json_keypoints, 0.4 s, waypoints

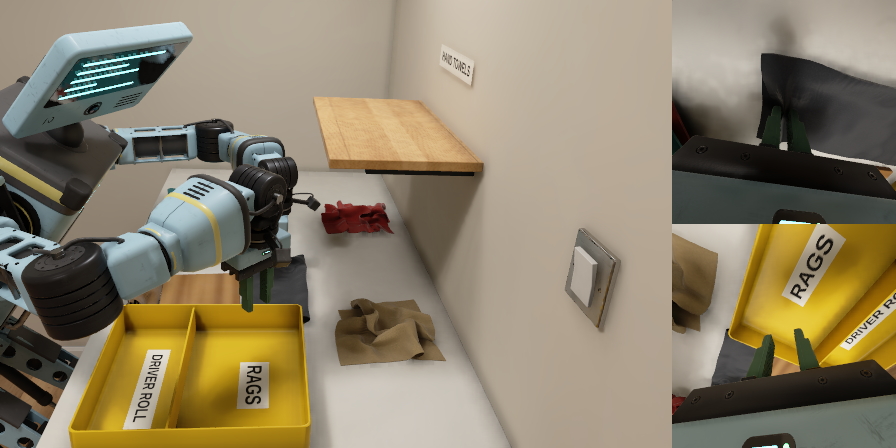R 522 -270 118, 0 10 -100, -76 -65 -6, 29. L 561 73 20, 0 1 -100, 0 -100 -1, 10. Base. Camera 536 -1184 661, 11 91 -40, 99 -10 5
{"right": {"points": [522.3, -281.8, 237.6, 540.5, -254.3, 119.6, 503.3, -285.8, 116.6]}, "left": {"points": [560.9, 72.1, 140.3, 560.7, 58.2, 20.2, 560.7, 88.4, 20.5]}, "base": [0.0, 0.0, 0.000]}

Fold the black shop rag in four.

{"right": {"points": [521.9, -281.5, 237.6, 540.3, -254.2, 119.7, 503.1, -285.8, 116.7]}, "left": {"points": [561.1, 72.0, 140.6, 560.9, 42.1, 20.3, 560.8, 104.0, 20.9]}}
